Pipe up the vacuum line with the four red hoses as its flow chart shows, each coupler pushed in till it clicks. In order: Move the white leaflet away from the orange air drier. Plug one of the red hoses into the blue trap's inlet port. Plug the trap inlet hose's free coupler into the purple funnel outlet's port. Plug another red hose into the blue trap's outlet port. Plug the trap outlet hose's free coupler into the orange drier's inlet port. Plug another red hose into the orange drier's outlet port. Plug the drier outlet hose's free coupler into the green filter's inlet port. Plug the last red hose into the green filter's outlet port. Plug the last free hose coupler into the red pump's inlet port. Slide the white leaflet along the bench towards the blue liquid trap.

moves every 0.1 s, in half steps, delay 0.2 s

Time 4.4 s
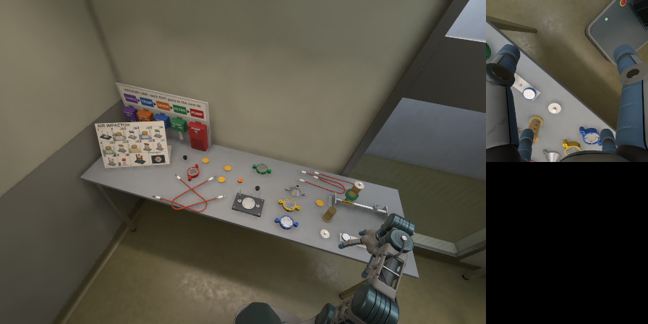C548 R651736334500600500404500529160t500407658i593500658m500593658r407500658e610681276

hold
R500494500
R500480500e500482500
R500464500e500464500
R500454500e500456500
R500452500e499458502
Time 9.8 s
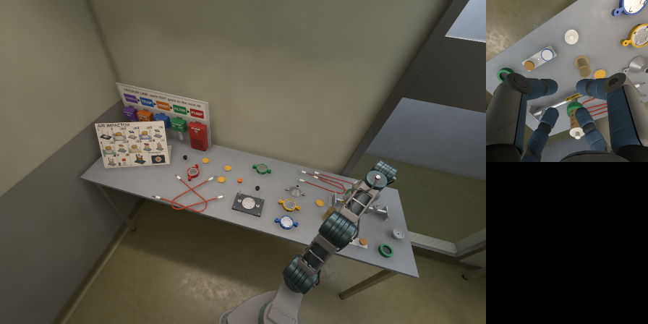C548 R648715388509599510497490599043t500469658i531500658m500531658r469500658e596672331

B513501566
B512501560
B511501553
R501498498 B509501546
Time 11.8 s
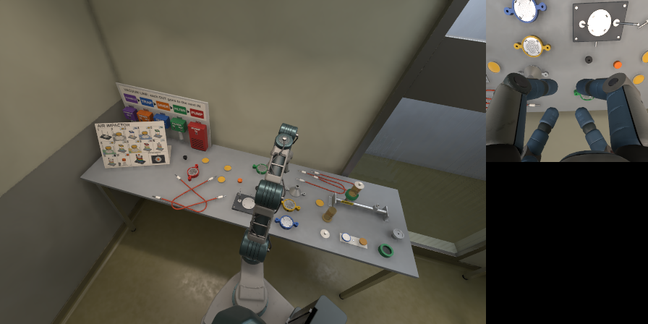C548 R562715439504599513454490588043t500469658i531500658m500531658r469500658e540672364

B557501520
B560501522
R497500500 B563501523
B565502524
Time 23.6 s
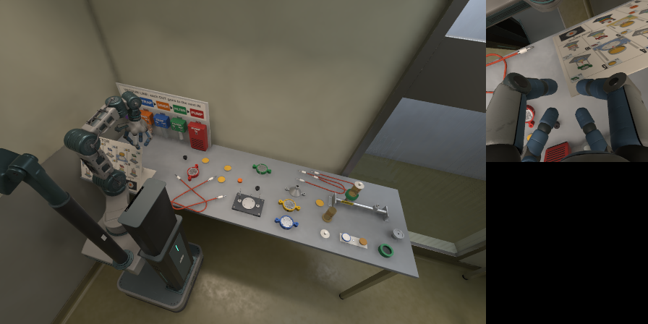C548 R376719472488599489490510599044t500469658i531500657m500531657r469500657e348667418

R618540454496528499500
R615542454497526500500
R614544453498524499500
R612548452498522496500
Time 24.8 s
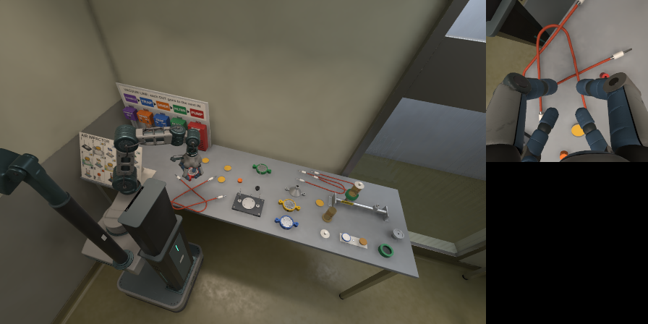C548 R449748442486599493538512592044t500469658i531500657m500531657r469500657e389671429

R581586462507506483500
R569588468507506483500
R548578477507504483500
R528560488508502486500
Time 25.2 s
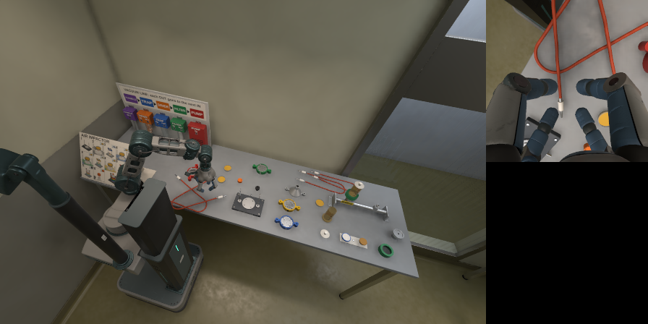C548 R469765433495600497544505590044t500469658i531500657m500531657r469500657e404676427

R512532496
R503510500501500496500
hold
hold
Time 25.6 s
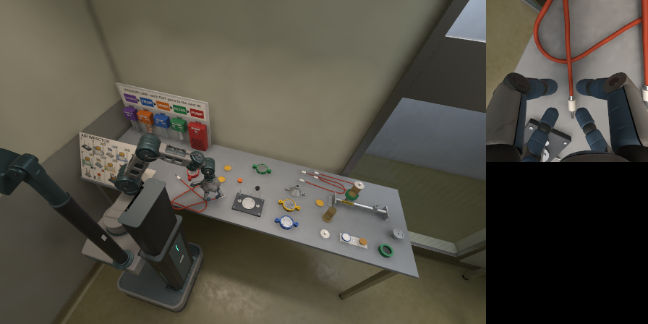C548 R476777430504600502545497589044t500469658i531500657m500531657r469500657e410679425

R509524509500496500500
R515548518500492500500
R515554518500490500500
R509546511500492500500
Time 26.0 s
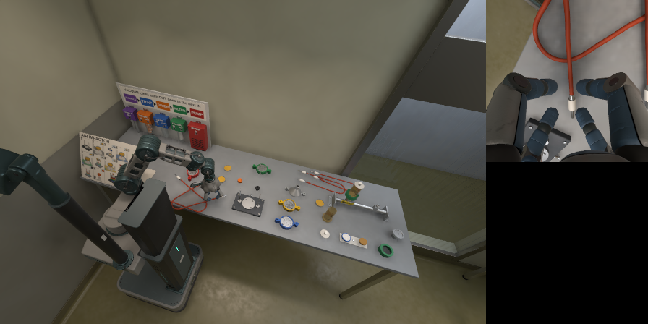C548 R477779431505600501544497590044t500469658i531500657m500531657r469500657e411680425

R505536506
R502528501
R500520500
R498514499
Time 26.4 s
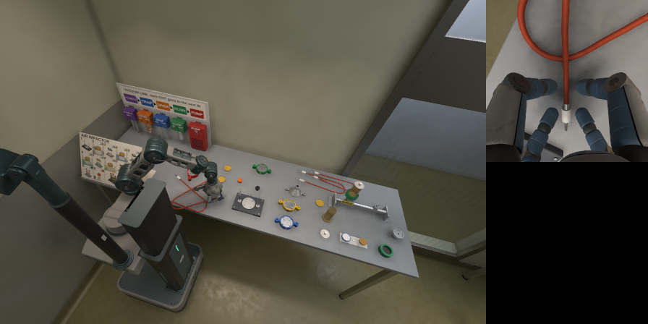C548 R479790434504600501539497592044t500469658i531500657m500531657r469500657e417684427

hold
hold
Rt500504500i496500500m500495500r505500500
hold
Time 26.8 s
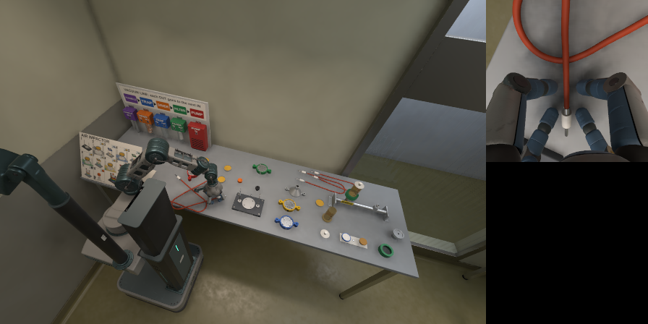C548 R479792433504600501540497592043t500469657i531500657m500531657r469500657e418685427

R500510503t500505500r505500500
Rt500504500i496500500m500495500r505500500
Rt500504500m500495500r505500500
Rt500504501i497500501m500495500r505500500
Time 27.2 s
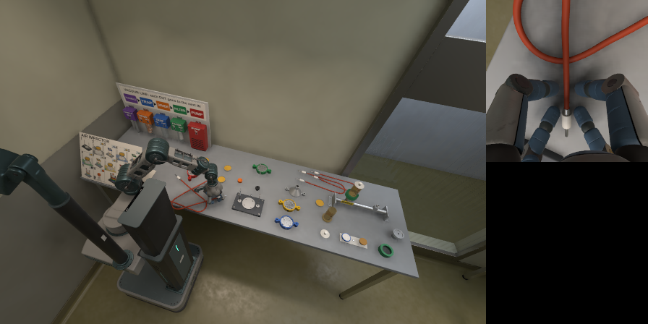C548 R479792433504600501540498592036t500472657i528500657m500527657r473500657e418685427

R500508500t500504501i497500501m500495500r505500500
Rt500504501i497500501m500495500r505500500
Rt500505500i496500500m500495500r505500500
Rt500505500i495500500m500495500r505500500
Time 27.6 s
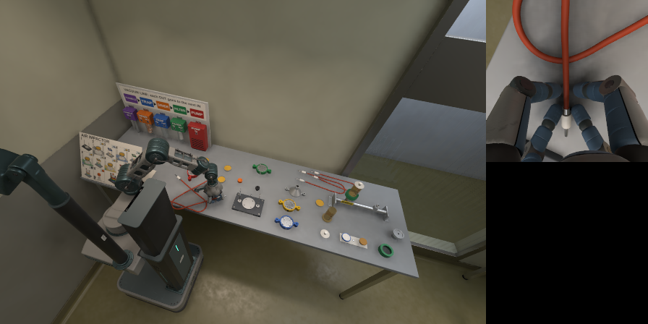C548 R479792433504600501540498592026t500477657i525500657m500522657r478500657e418685427

Rt500505500i495500500m500495500r503500500
Rt500505500i496500500m500500499r500500499
Rt500505500i496500500m500500499r500500499
Rt500505500i495500500
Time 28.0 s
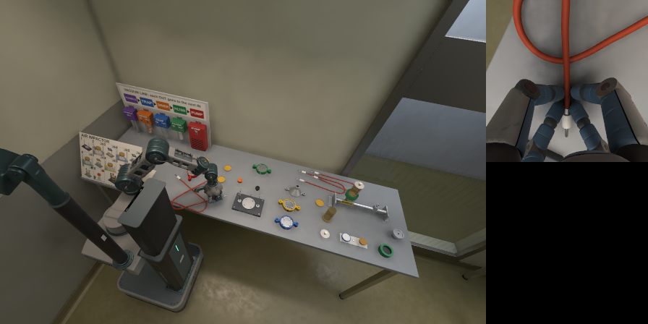C548 R479792433504600501540498592017t500482657i520500657m500518658r482500658e418685427

Rt500501500i495500500
Rt500500499i494500500
Rt500503499i497500499r501500500
Rt500512494i484500492m500485493r514500493
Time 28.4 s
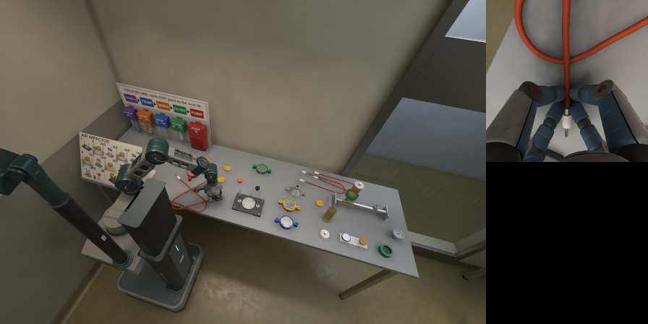C548 R479792433504600501540498592016t500484659i518500658m500519658r481500657e418685427

Rt500521489i472500483m500473484r527500484
Rt500526484i464500474m500465476r535500476
R502508501t500525484r533500477
R502502501
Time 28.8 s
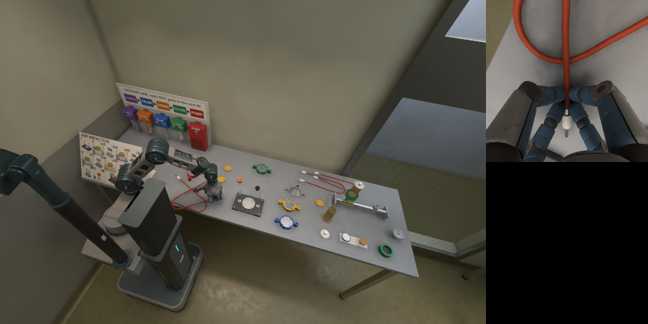C548 R479792433504600501539497592012t500485657i516500657m500516657r484500656e418685427

R502494501
R500482500
R496468499t500519489i472500482m500475484r524500484
R477458498500504497500t500513493i480500489m500482490r516500490
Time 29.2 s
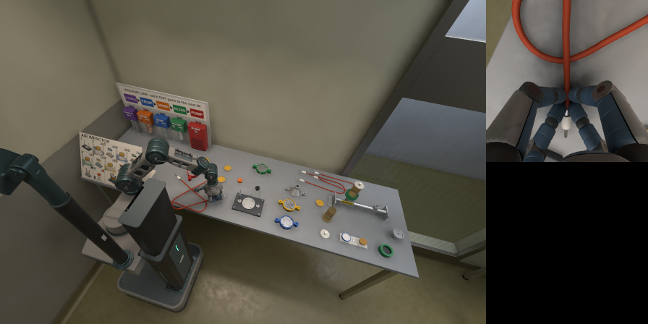C548 R479792434504600501539497592010t500487657i515500657m500515656r486500656e417685427

R452450498498506496500t500511494i483500491m500486492r513500492
R433438497497508493500r513500493
R425428499496510492500
R422424499496510492500t500514493i480500489m500482490r517500491
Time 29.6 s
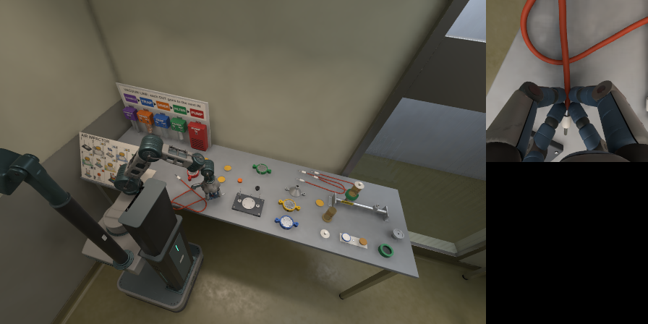C548 R474783433506600501541497591010t500486657i515500657m500516656r486500656e409680426

R423424502496510492500t500516491i476500486m500479487r520500488
R424424503495510494500t500518489i473500483m500475485r524500485
R425422506495508494500t500521487i470500480m500472482r527500482
R427420510496504492500t500523486i467500477m500469479r530500479
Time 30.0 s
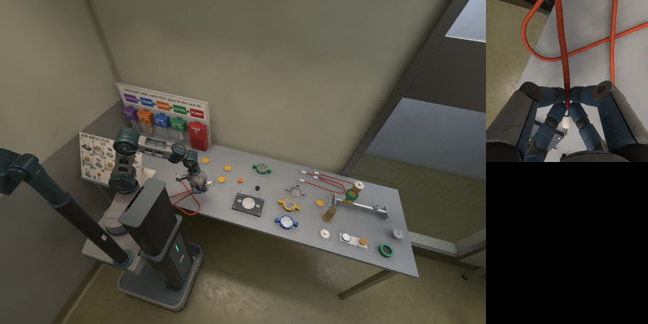C548 R458767433513599498548495588010t500486657i515500657m500516656r486500656e385671426

R429420511496502492500t500524485i465500475m500468477r531500478
R431418515496500492500
R433418519496498492500
R432418520497496490500
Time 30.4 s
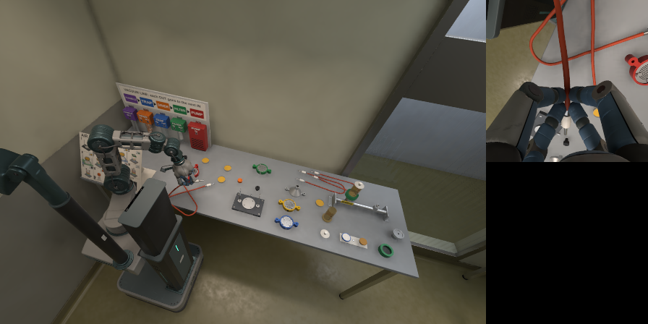C548 R442750434520598495551494586010t500487657i515500657m500515656r486500656e361667424

R430418519499494487500
R429420518503490485500
R425422516506486485500
R422426514510484482500
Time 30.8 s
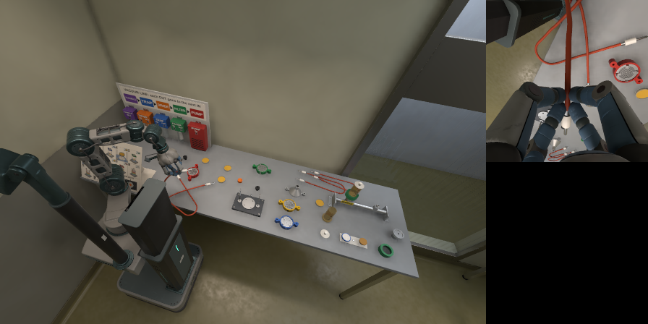C548 R428732438529596494548491587010t500487657i515500657m500515656r486500656e342667417

R419428511514480480500
R419428511518476478500
R421430515519472477500
R425430523523468477500
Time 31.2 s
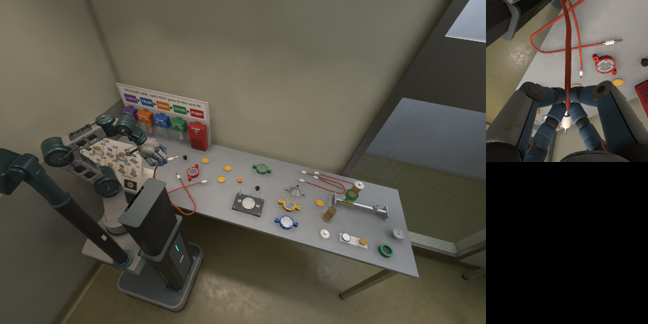C548 R411716440542590506535478591010t500487657i515500657m500515656r486500656e325671403

R430428529528462478500
R444432539529458479500
R458436546530456482500
R471430548530456485500
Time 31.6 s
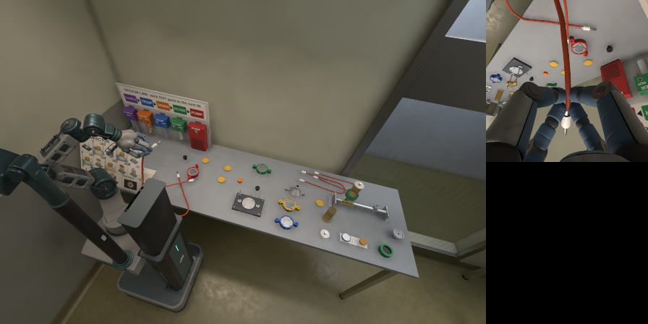C548 R395700445553578533507457590010t500487657i515500657m500515656r486500656e313681385

R480420552528456485500
R492412553525462486500
R502408550521468488500
R509406546518472488500
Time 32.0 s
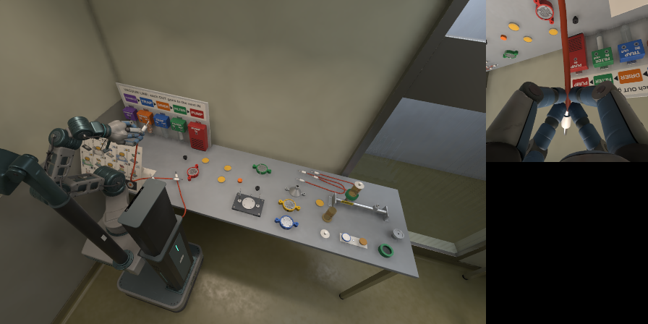C548 R387684456546561565473441576010t500487657i515500657m500515656r486500656e329692372

R515406545515478489500
R517404541513482492500
R518402540513484492500
R521404539513486492500
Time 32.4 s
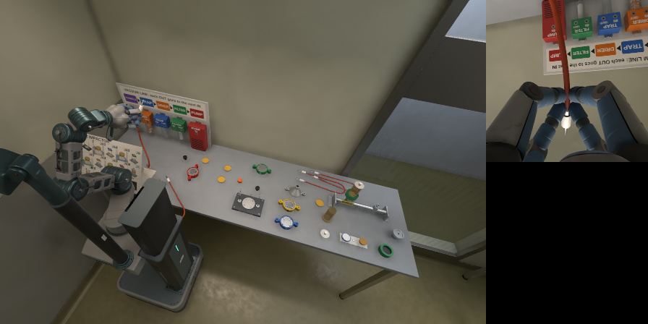C548 R389663467536548580453435560010t500487657i515500657m500515656r486500656e346687376

R519404543513488492500
R510408551513488492500
R502412560513486492500
R489420568515486493500
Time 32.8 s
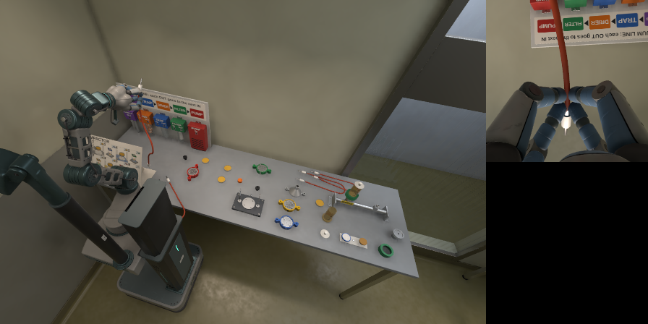C548 R392642476529539587444433548010t500487657i515500657m500515656r486500656e358677387

R479428575517486493500
R467438582519488494500
R460446584518488495500
R452458586518488495500
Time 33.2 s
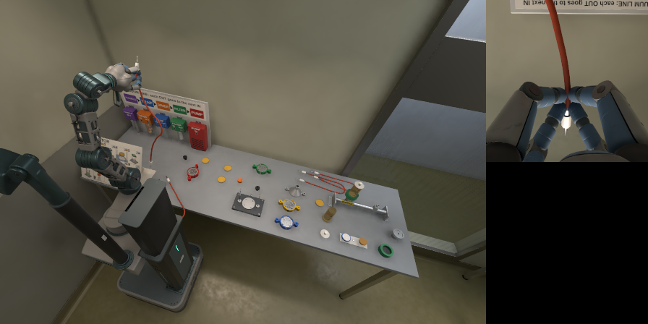C548 R390625490522529593436432536010t500487657i515500657m500515656r486500656e365670402

R446468587518488495500
R447476575517490497500
R453484563514492498500
R470490540508494499500
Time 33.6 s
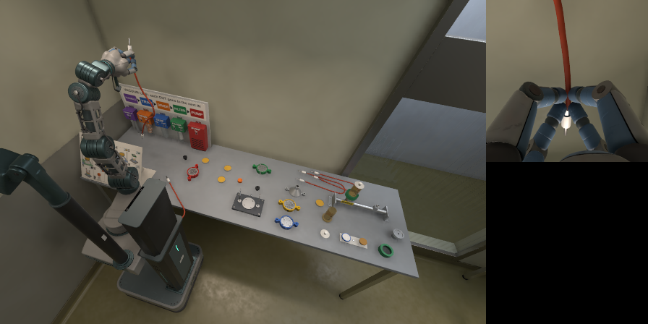C548 R380615508514517598432430522010t500487657i515500657m500515656r486500656e364667414

R487496515
hold
hold
hold
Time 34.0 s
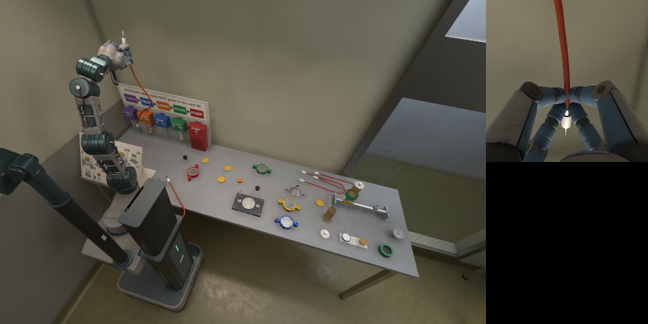C548 R373613517510511599430430515010t500487657i515500657m500515656r486500656e363667417

hold
hold
hold
hold
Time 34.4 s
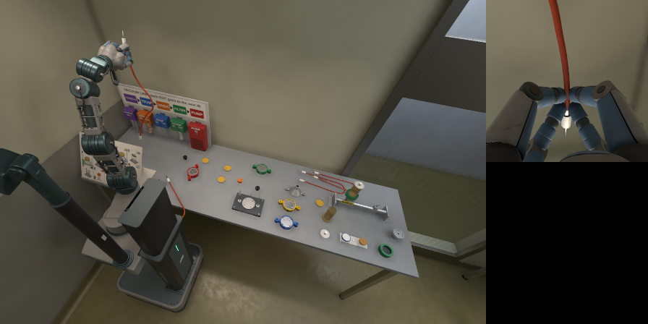C548 R373613517510511599430430515010t500487657i515500657m500515656r486500656e363667417

hold
hold
hold
hold
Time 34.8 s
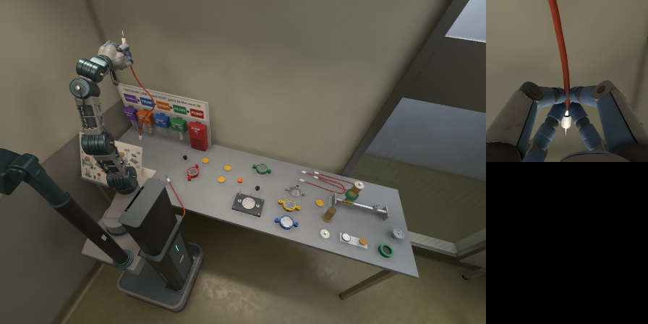C548 R373613517510511599430430515010t500487657i515500657m500515656r486500656e363667417

hold
hold
hold
hold
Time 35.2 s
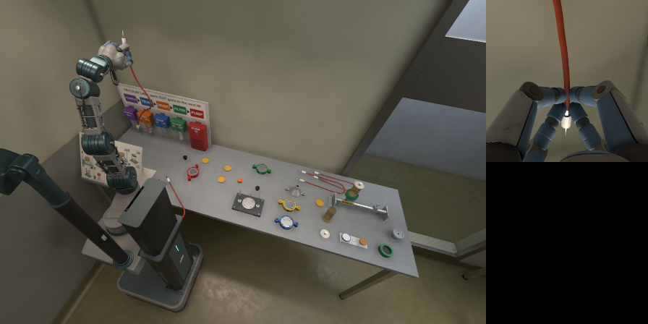C548 R373613517510511599430430515010t500487657i515500657m500515656r486500656e363667417

hold
hold
hold
hold
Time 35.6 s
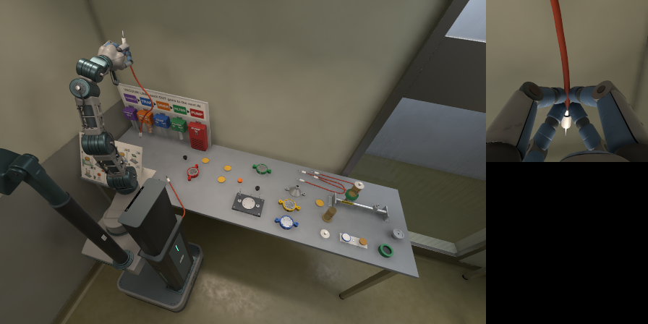C548 R373613517510511599430430515010t500487657i515500657m500515656r486500656e363667417

hold
hold
hold
hold
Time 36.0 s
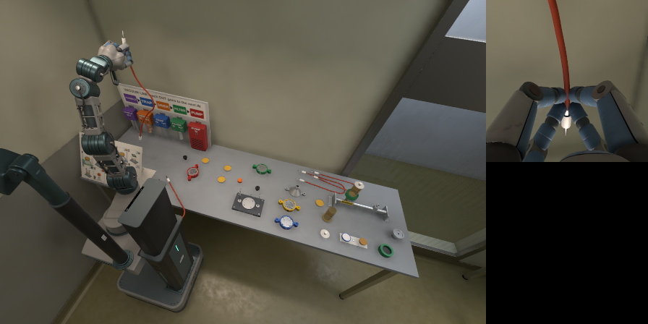C548 R373613517510511599430430515010t500487657i515500657m500515656r486500656e363667417

hold
hold
hold
hold
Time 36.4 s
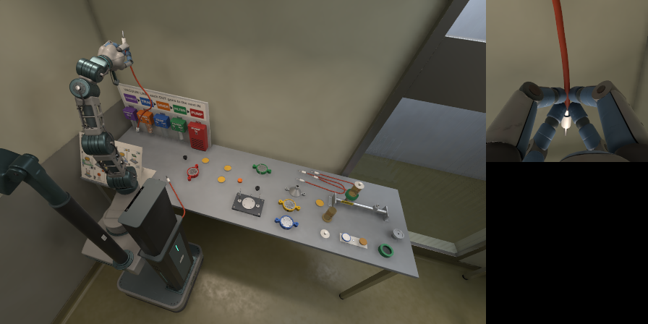C548 R373613517510511599430430515010t500487657i515500657m500515656r486500656e363667417

hold
hold
hold
hold
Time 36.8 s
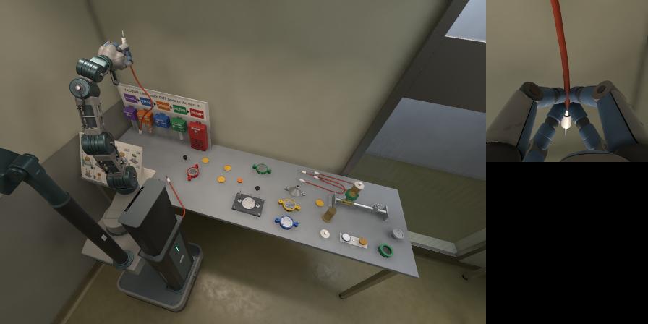C548 R373613517510511599430430515010t500487657i515500657m500515656r486500656e363667417

hold
hold
hold
hold
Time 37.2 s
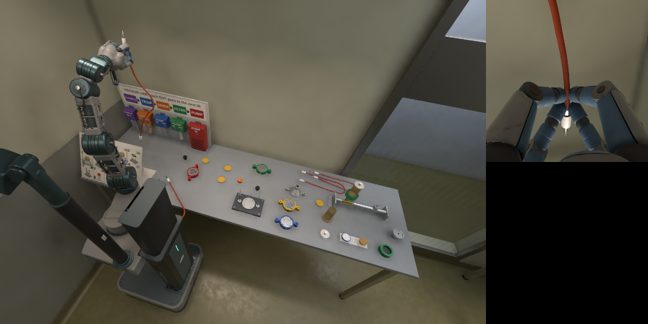C548 R373613517510511599430430515010t500487657i515500657m500515656r486500656e363667417

hold
hold
hold
hold
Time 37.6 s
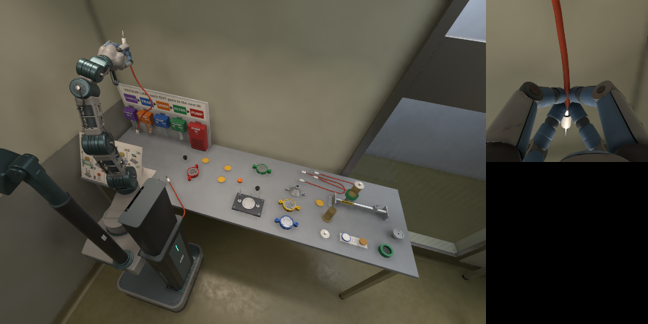C548 R373613517510511599430430515010t500487657i515500657m500515656r486500656e363667417

hold
hold
hold
hold
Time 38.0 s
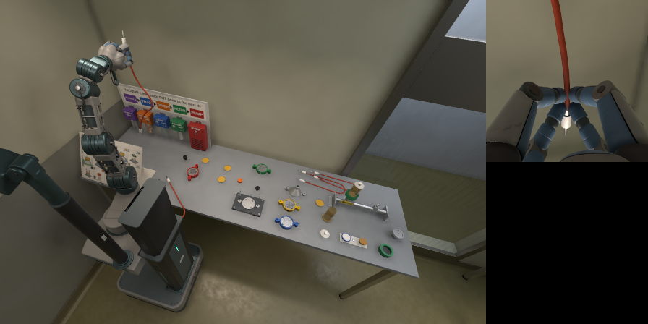C548 R373613517510511599430430515010t500487657i515500657m500515656r486500656e363667417

hold
hold
hold
hold
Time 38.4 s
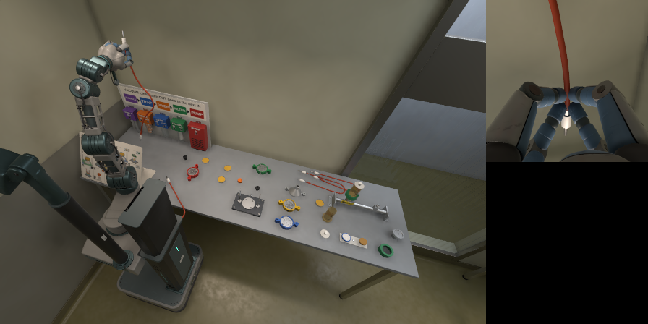C548 R373613517510511599430430515010t500487657i515500657m500515656r486500656e363667417

hold
hold
hold
hold
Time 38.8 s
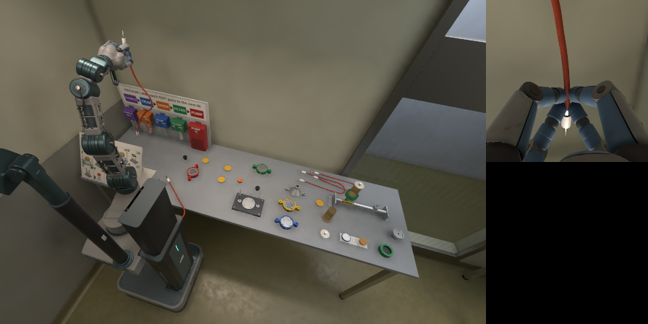C548 R373613517510511599430430515010t500487657i515500657m500515656r486500656e363667417

hold
hold
hold
hold
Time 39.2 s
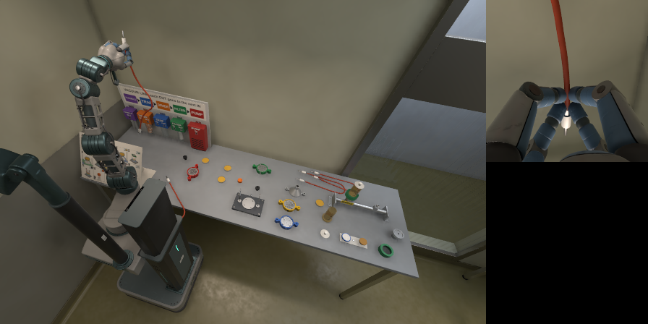C548 R373613517510511599430430515010t500487657i515500657m500515656r486500656e363667417

hold
hold
hold
hold
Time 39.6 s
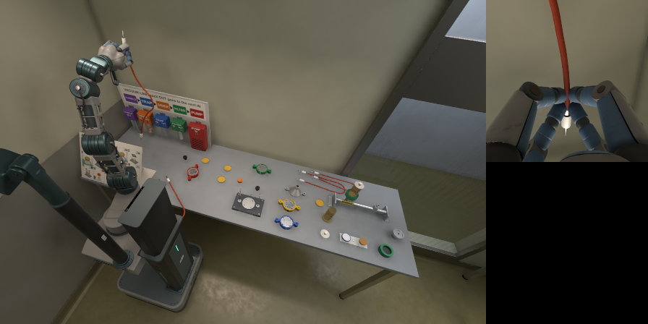C548 R373613517510511599430430515010t500487657i515500657m500515656r486500656e363667417

hold
hold
hold
hold
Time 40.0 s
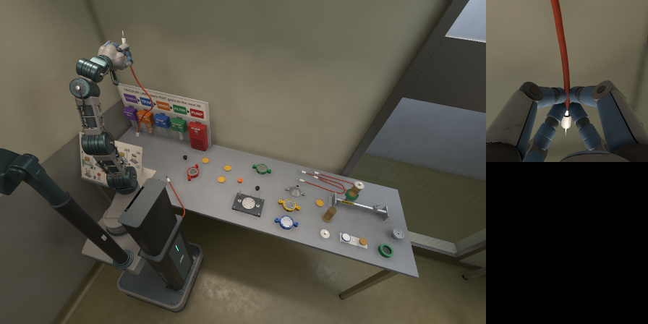C548 R373613517510511599430430515010t500487657i515500657m500515656r486500656e363667417

hold
hold
hold
hold
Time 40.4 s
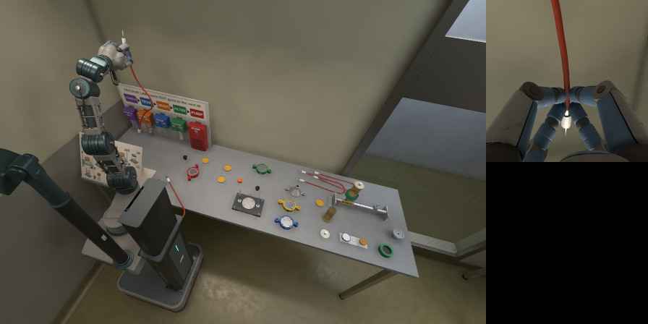C548 R373613517510511599430430515010t500487657i515500657m500515656r486500656e363667417

hold
hold
hold
hold
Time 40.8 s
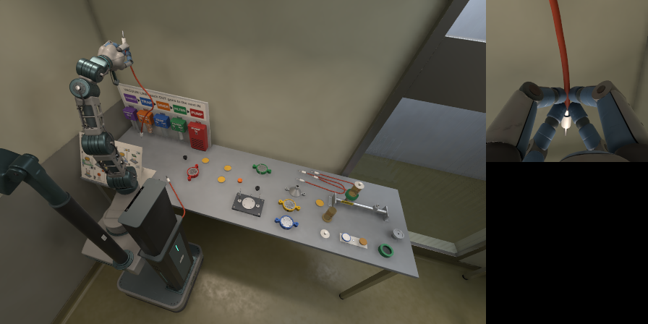C548 R373613517510511599430430515010t500487657i515500657m500515656r486500656e363667417

hold
hold
hold
hold
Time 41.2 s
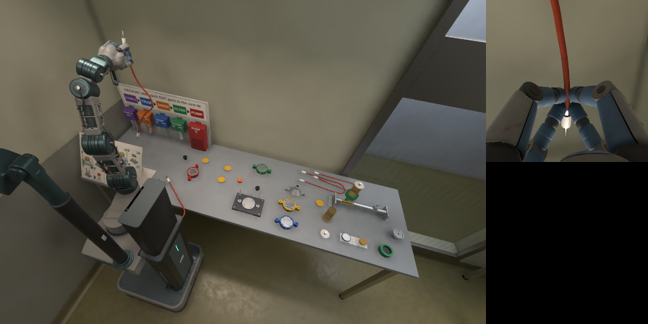C548 R373613517510511599430430515010t500487657i515500657m500515656r486500656e363667417

hold
hold
hold
hold
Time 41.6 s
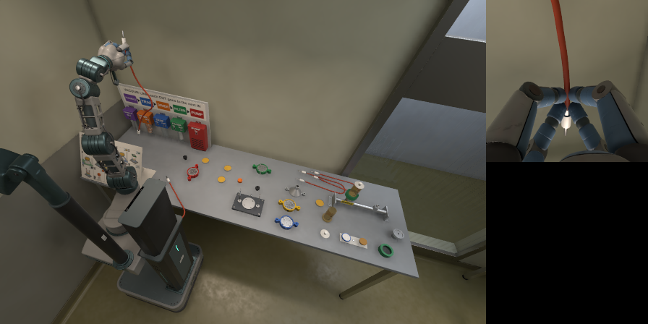C548 R373613517510511599430430515010t500487657i515500657m500515656r486500656e363667417

hold
B501500500
B502500500
B504500500
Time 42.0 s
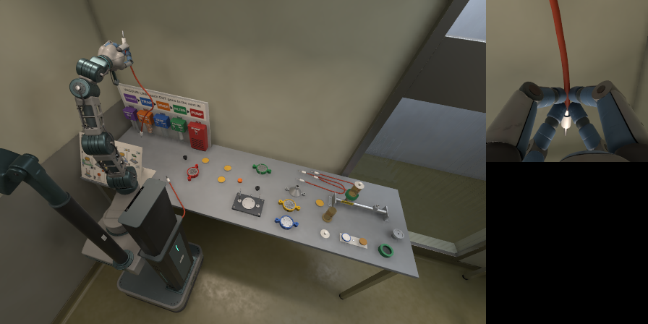C548 R373613517510511599430430515010t500487657i515500657m500515656r486500656e363667417

B505500499
B507500499
B508500499
B509500499
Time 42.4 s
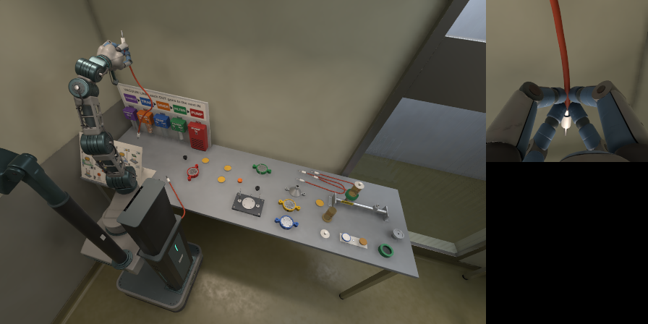C548 R372613518510511599430430515010t500487657i515500657m500515656r486500656e362667417

B509500499
B510500500
B510500500
B510500499
